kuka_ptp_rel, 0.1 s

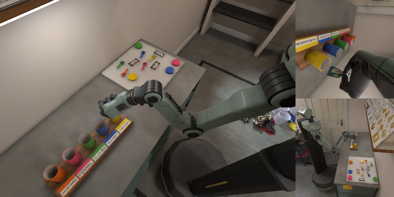R joints -67 23 123 3 -86 -85, 347 569 203, 78 42 -46, -56 80 -21, 0, tips 22 43 128, 25 63 131, 8 54 76, -13 51 67. Torso joints 534. Base. Camera -76 526 822, 52 -20 -83, -31 -95 4

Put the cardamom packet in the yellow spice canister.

PTP_REL {A1 -0.07, A2 0.64, A3 -1.13, A4 -0.04, A5 -1.40, A6 0.72}
